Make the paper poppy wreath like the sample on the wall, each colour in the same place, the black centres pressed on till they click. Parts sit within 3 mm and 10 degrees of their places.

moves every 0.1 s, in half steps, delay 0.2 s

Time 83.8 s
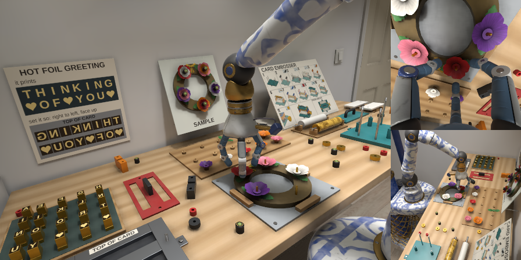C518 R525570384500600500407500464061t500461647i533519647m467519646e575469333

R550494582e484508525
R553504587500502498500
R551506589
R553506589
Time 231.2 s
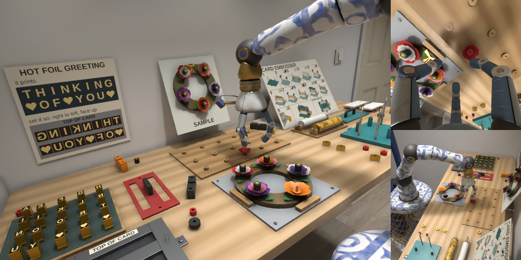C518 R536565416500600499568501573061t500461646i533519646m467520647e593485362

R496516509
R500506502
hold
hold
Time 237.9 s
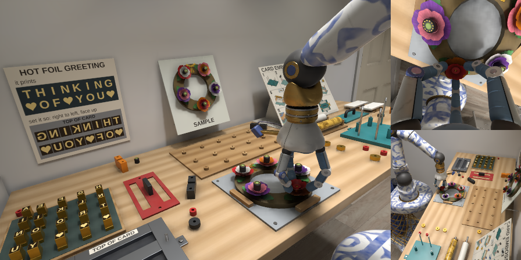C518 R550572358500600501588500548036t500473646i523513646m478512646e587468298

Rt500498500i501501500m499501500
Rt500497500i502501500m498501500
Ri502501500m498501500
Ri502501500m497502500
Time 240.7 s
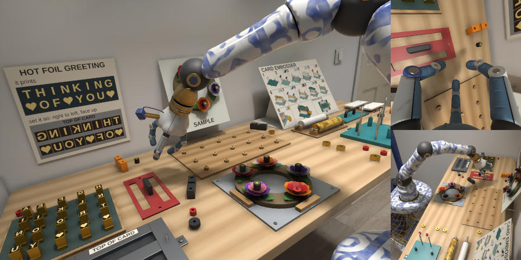C518 R463562400449581529519477595046t500469646i527515646m474515646e569491361

R434532568513490505500
R448534562509496504500
R463530547505498503500
R477520532
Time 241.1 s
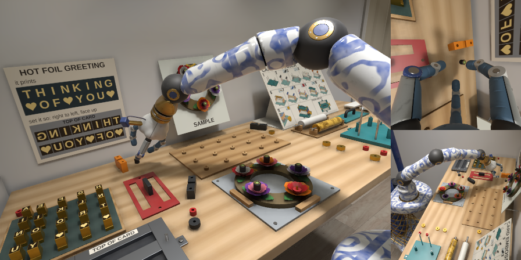C518 R446568416443575533511468594046t500469646i527515646m474515646e557506368

R490510516
hold
hold
hold
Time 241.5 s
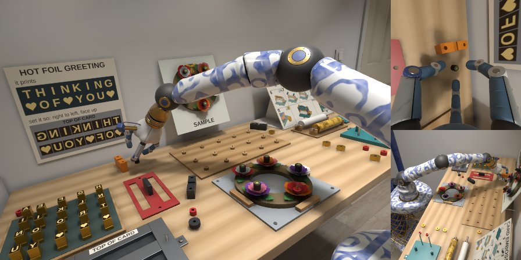C518 R443571420442575533510467594046t500469646i527515646m474515646e554511369

R491510514t500501500i499499500m502499500
R482518527t500504500i497498500m504498500
R479524530
R484520525t500504500i497498500m504498500
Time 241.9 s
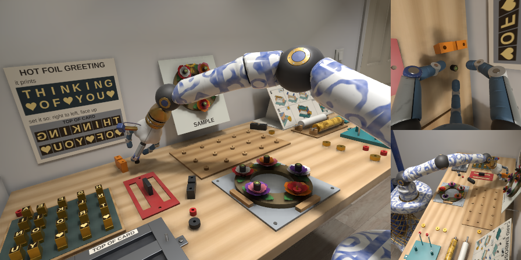C518 R442572422442574533511467594044t500470646i527515646m474515646e552515370

R491518514t500504500i497498500m504498500
R495516503i497498500
R500510500t500503500i497498500
R502506500t500504499i494497498m506496498
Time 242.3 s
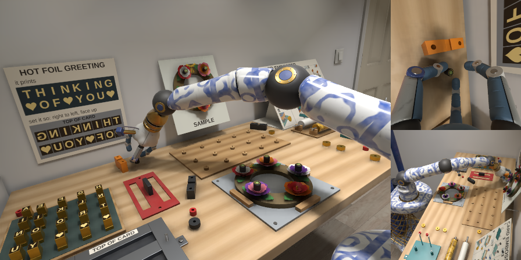C518 R439577426442575533510467594034t500475646i523513646m479512646e548521371

Rt500501500i499500500m500499500
Rt500502499i496498499m504497498
R500500500t500507498i491495497m509495496
Rt500499501i501501501m498502501
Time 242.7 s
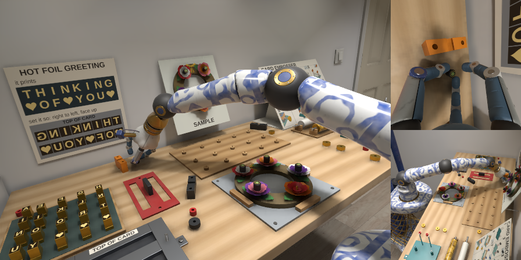C518 R439578426442574533511466594027t500478646i519511645m482510646e548521371

hold
Rt500495502m493503503
Rt500498501
Rt500503500i498499500m502498500
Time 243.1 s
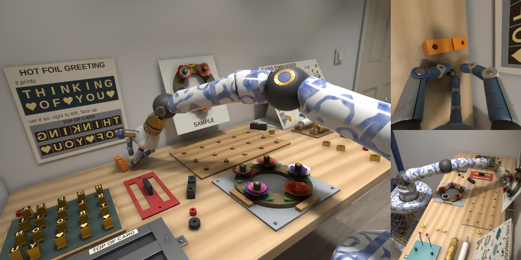C518 R439578426442574533511466594028t500478646i519511646m481511646e548521371

Rt500506500i497498501m505497500
hold
Rt500505500i496498500m505498500
Rt500504500i495497500m504498500
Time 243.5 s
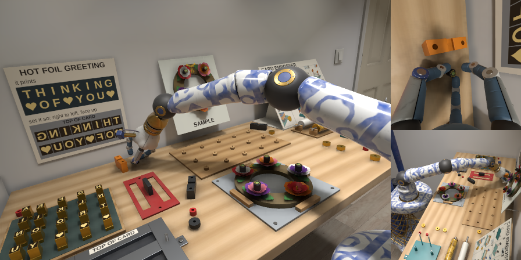C518 R439578426442574533511466594022t500482647i517510647m484509647e548521371

Rt500504498i495497497m505496497
Rt500507496i492495495m509493494
Rt500508495i491495494m511492493
R500496498
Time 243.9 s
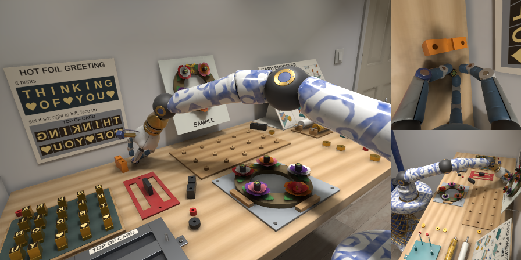C518 R439578426442574533511466594013t500484646i510506643m487510646e548521371

R506484491t500508496m508490495e512488503
R515472479500498500500t500508496i498499499
R530462455m507489494
R549462435500496498500i498499499m507488494
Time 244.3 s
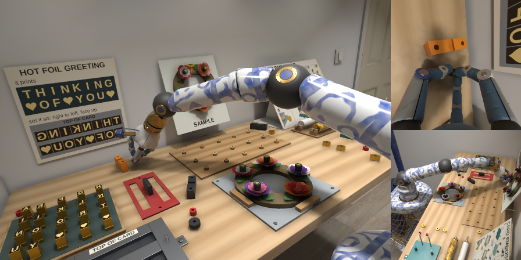C518 R440575424442574533510466594009t500485646i505503641m489510646e551518371

R566466428499490496500t500509496
R576472432497486495500m507488494
R586478441497480493500e588442498
R593484448498474491500
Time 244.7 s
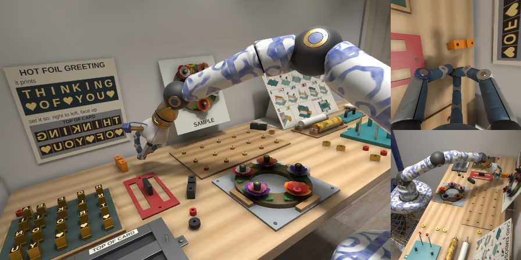C518 R453568410441575530504466594008t500484646i505503641m488510645e565499367

R596490453496472491500i498499499m507487494
R596492453495470493500
R597490455495470493500
R599490458495470495500e607506515
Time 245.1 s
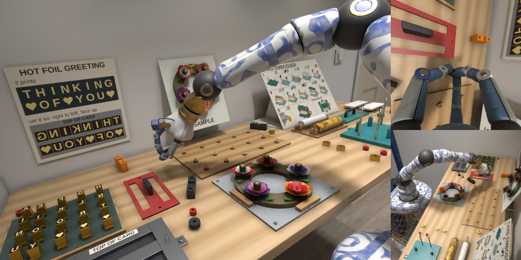C518 R473566399440578518484467593008t500484646i505503641m488509645e586491368

R595492457497468497500m506487495e609516515
R597492457497468497500e610524511
R597490457496468499500e609530507
R597490455496468499500e609538505
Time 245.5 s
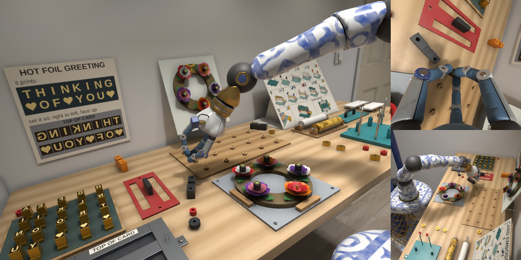C518 R495564390440580504464469588008t500484646i504502641m486508646e608492369

R597490457496470501500m509488493e606546500
R595490457496470501500e603554495
R597490457497468503500
R597492457497468505500
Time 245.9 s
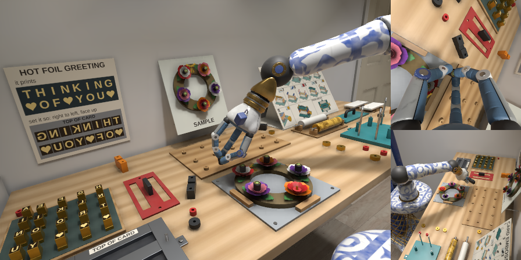C518 R518562378441580488443470577008t500484646i503502640m486508646e631500368

R597492457497470505500
R595492457497470505500
R588494460496472507500e575572473
R577498465496476507500e563568475
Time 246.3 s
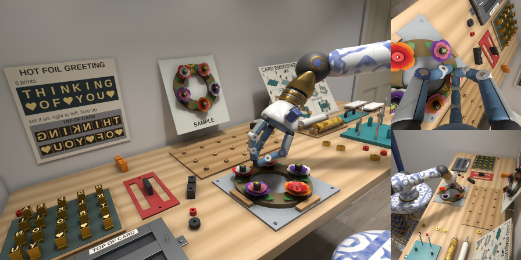C518 R536561370441577476431468565008t500484646i503502640m486508646e652513363

R556502477497482503500e541548480
R536504485498488502500
R516504493
hold
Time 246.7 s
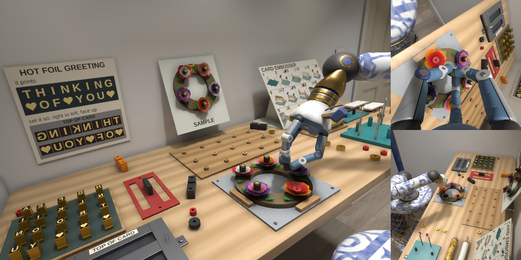C518 R549561364442574467425466556008t500484646i503502640m486508646e662524358

R500500500
R500498500500498500500
hold
hold
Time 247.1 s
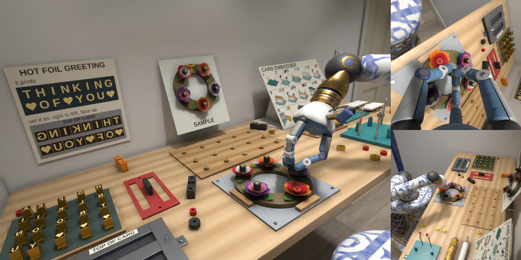C518 R550562364442574466424466556008t500484646i503502640m486508646e662525358

hold
R503510488499500504500
R505520475498500508500
R508522471500500508500
R505520475500500508500
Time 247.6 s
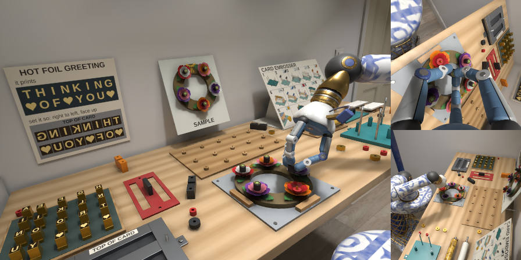C518 R550564361440572466425464556008t500484646i503502640m486508646e664527356

R503516486
R503514497
R500508500
hold
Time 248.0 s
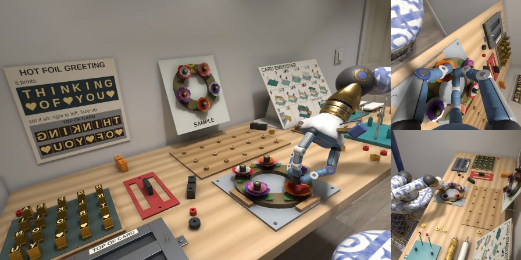C518 R551567358438570466426462556008t500484646i503502640m486508646e667531354

hold
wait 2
R500506500t500513494i495497497m513485490
R500512500t500514493i494497496m515484489
R500512500m515484488
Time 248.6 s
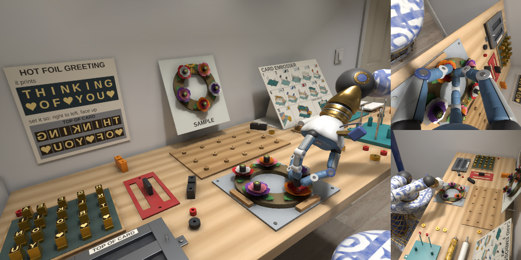C518 R551568358438570466426462556008t500484646i503502640m486508646e667531354

R500510500i497498498
R500508500i499499499m514484489
R500508500
R500510500
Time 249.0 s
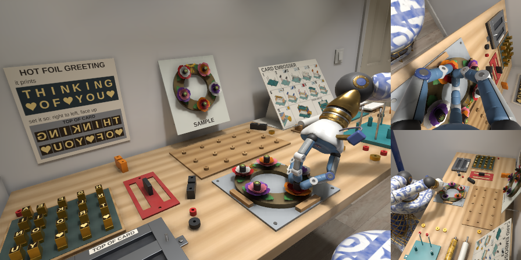C518 R551570358438570466426462556006t500484646i501501638m486508646e667532354

Rt500515492i498498499m515483488
R498508500t500516492i496497499m515482487
Rt500516491i495497498m516482486
R498504500t500517491m517482486
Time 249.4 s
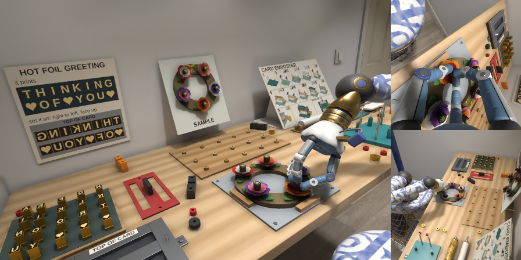C518 R551571358437570466426462556006t500485646i502501638m487508646e668532354

R498502500
Ri495496498m517481486
R498502500
hold
Rt500516491i496497498m516482486
Rt500512494i498498499m513486490
Rt500504498i499499499m505495497
Rt500499500i501500500m499500500
Rt500499500i501501500m499500500
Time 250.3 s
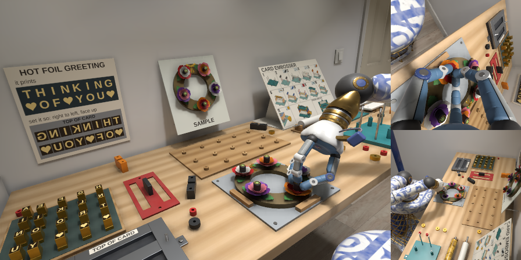C518 R551571358438570466426462556006t500484646i501501638m486508646e667532354

Rt500498500i502501501m499500500
Rt500498500i503501501m498500500
Ri503501501
hold
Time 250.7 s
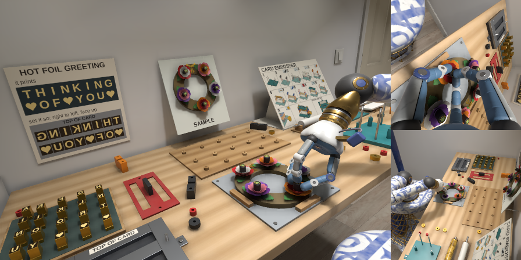C518 R551571358438570466426462556009t500483646i503502638m485509646e667532354

R500498500t500497500
R500484500t500497501m498501500
R502464502499502496500m498500500e494482501
R504444509502508480500t500500501i503502502e478436499
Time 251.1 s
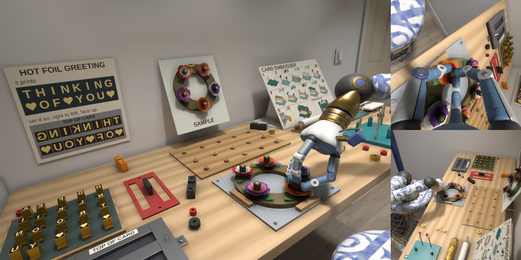C518 R551568358438571466426462556014t500480646i505502639m483509646e667531354

R505432515506516464500i507505504m499500500
R504434519508520453500i510506506m500501501
R506440522511524447500i509505505m500501501
R506446522514528446500t500499500i507504504
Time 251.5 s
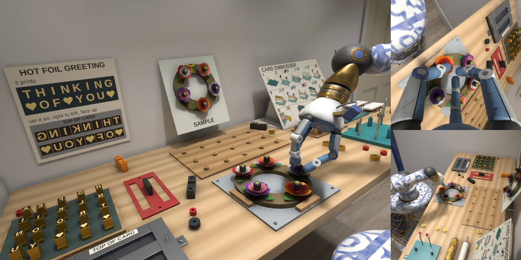C518 R553555362457587476425480563020t500480647i512507644m482510646e659510352

R506448522515528448500
R504452519516526454500
R504458517517522461500
R503470513515518470500i501500500
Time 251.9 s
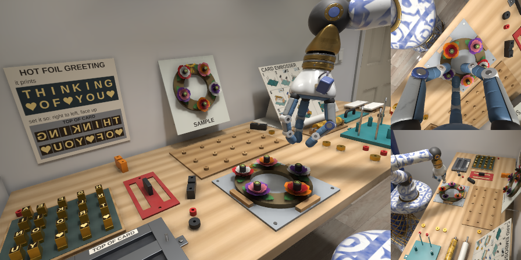C518 R554546366485598491434496575024t500479647i517510646m482510647e641486343

R502480509510512480500
R503490505506506489500
hold
hold
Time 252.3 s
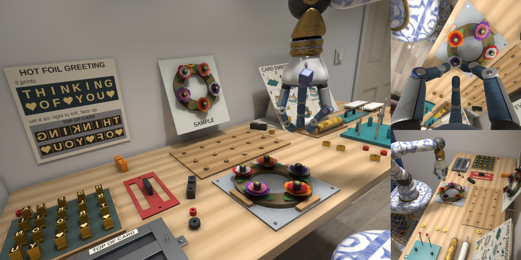C518 R556541368501600500441500581025t500479647i518510646m482510647e631478338

hold
R497516493t500505500i496498500m505497500
R493534484
R487556475500500502500t500505500i496498500m505497500
R484572468t500505500i496498500m505497500
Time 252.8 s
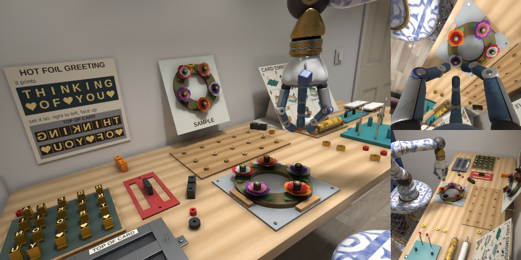C518 R555543367501600500441500581021t500482647i516509646m484509647e631478338

R485576466t500505500i496498500m505497500
R487568466t500505500i496498500m505497499
R489552475t500505500i496498500m505497499
R493534484t500505500i496497500m505497500
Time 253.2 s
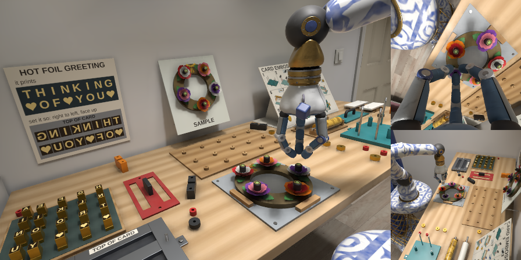C518 R552560360500600500441500581007t500489647i511507647m491505647e627477338

R497518493t500505500i496497500
Rt500505500i495497500m503498500
Rt500502499i498499499m503498498
Rt500506497i494497497m507495496
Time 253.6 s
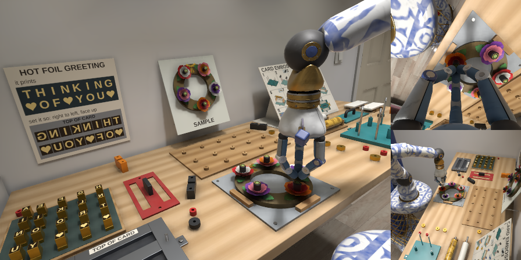C518 R551565358500600500441500581000t500492648i508504647m494504648e626476338

hold
hold
Ri494497497
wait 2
R500508500m506496496
R500516500
R500518500
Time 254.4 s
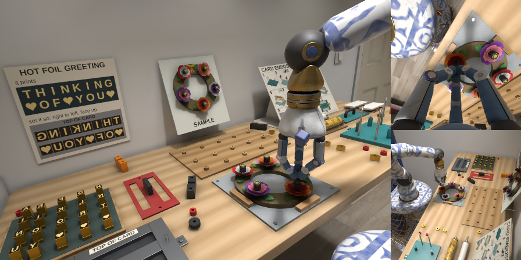C518 R551565358500600500441500581000t500493647i507504647m494504648e626476338

R500514500t500505497
R500512500
R500512500m506497497
R500516498498500500500
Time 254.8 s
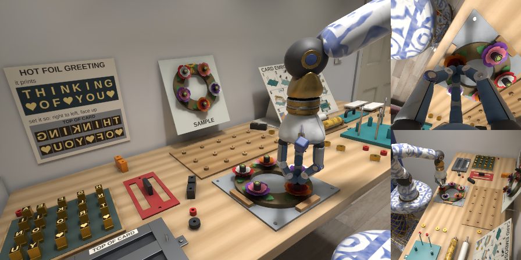C518 R551568358500600500441500581000t500493647i507504647m494503647e624476338

R500520498t500505498
R502524498
R502526498t500507496i492496496m510496496
hold
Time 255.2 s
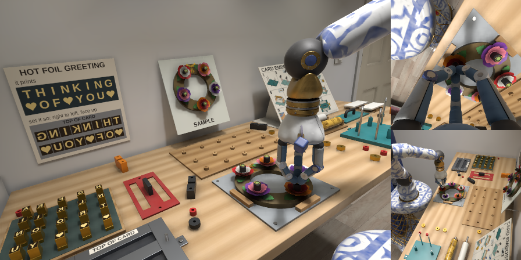C518 R551568358499600500441500581000t500492647i507503646m494503646e624476339

Rt500508496
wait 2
R501528496t500509497m510495497
R501532496
hold
R500534498
hold
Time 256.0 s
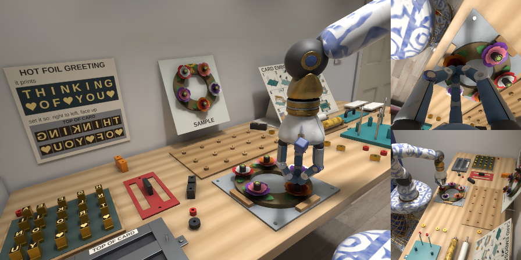C518 R551568358500600500441500581000t500493647i507503646m494503646e624476339

hold
R500524498
R500514498
R500504498
R500494498m509494496
R500486498t500509495i490495495m510494494
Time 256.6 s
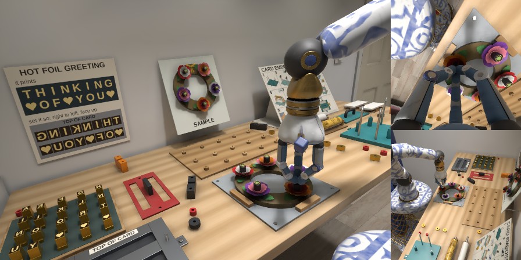C518 R551568358500600500441500581000t500493648i507503647m495503647e624476338

R500482498t500510495i489494494m511493493
R500486500t500511494i488494493m512492492
Rt500511494i487493492m513492491
R500498500t500512493m514491490
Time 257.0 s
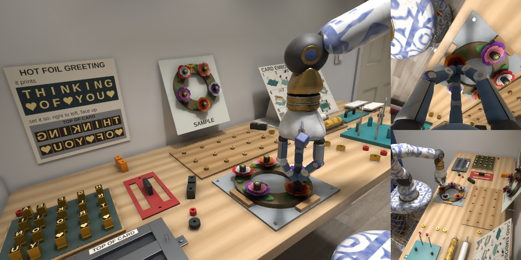C518 R551565358500600500441500581000t500493648i507504647m495504648e626477338

Rt500513493i485492491m515490490
Rt500511495i488493493m513492492
Rt500504497i495497497m506496496
R500498502t500504497i496498497m505497496
R503488507500500498500t500497498i502501498m499501498
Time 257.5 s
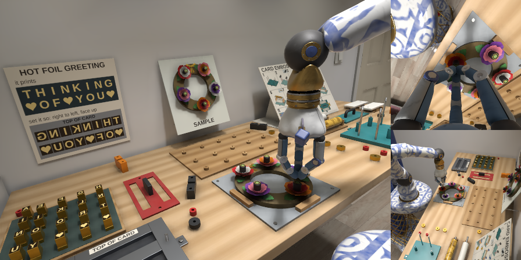C518 R551565358500600499441500581000t500493648i507504647m495504648e626477338

R507476514t500485500i512507500m487507500
R511460525t500478500i518511500m480512500
R515448534t500481500i517510501m481511500
R515446534
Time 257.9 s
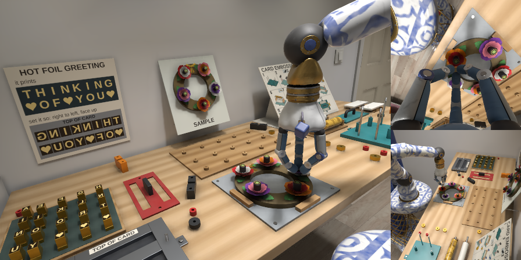C518 R552560361501600500441501581021t500480647i516509646m485509647e628477338

R514450530m495503500
R510462522
R507474516i500501500m500499500
R504488509i499500500
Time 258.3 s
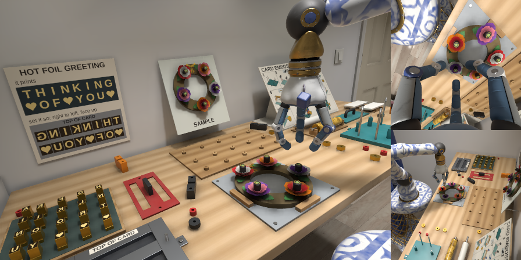C518 R555548368500600499441501581045t500470646i527515647m474516647e631479339

R502496502
hold
hold
hold
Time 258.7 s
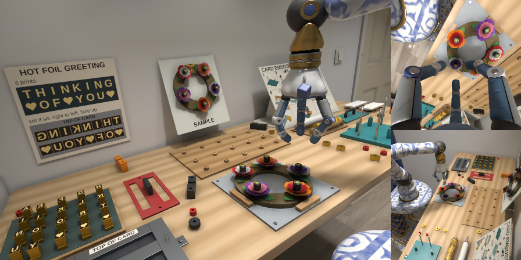C518 R556547368501600500441501581044t500470646i526515647m474515647e631479339

hold
hold
hold
hold
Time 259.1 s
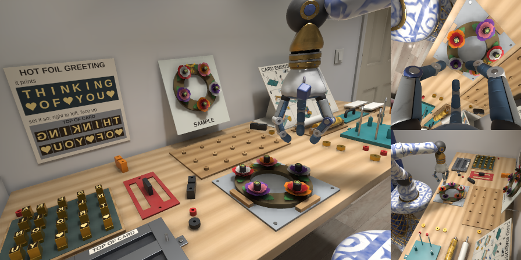C518 R556547368501600500441501581044t500470646i526515647m474515647e631479339

hold
hold
hold
hold
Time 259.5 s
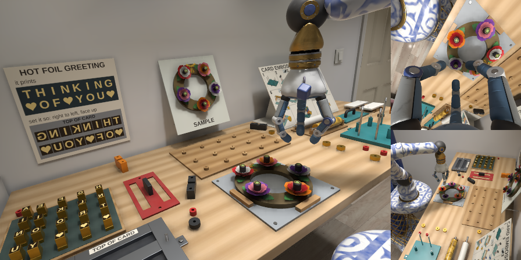C518 R556547368501600500441501581044t500470646i526515647m474515647e631479339

done
